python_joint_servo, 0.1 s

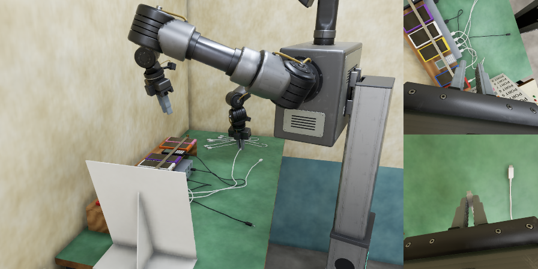R joints 80 38 -121 82 -64 -16 -136, 509 -434 76, 2 -31 -95, -100 -6 0, 11. L joints 116 31 -110 96 -69 35 44, 528 185 422, -13 -29 -95, -91 41 0, 20. Torso joints 923. Base. Camera -182 1120 732, 49 -81 -33, -86 -52 0
right.servo_j([1.391, 0.667, -2.120, 1.435, -1.117, -0.286, -2.371])
right.gripper.move(0.011)
left.servo_j([2.026, 0.549, -1.912, 1.674, -1.199, 0.613, 0.777])
left.gripper.move(0.020)
torso.move(0.923)
base.move(0.000, 0.000, 0.000)

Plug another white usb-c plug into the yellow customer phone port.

right.servo_j([1.383, 0.638, -2.094, 1.413, -1.163, -0.261, -2.266])
right.gripper.move(0.000)
left.servo_j([2.026, 0.549, -1.913, 1.673, -1.199, 0.614, 0.775])
